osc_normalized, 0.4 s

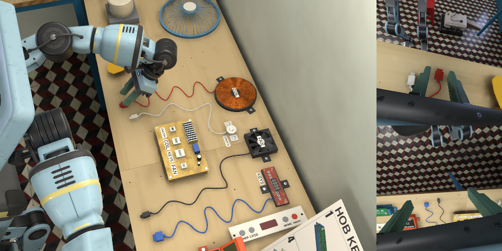R 335 -145 253, 0 0 -100, 0 100 0, 110. L 559 198 48, -64 11 -76, 16 99 1, 34. Camera 382 -671 1139, 24 52 -82, 91 -42 0

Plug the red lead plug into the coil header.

[0.000, 0.000, 0.000, 0.000, 0.000, 0.000, -1.00, 0.008, 0.020, -0.159, -0.009, 0.005, -0.010, 0.37]
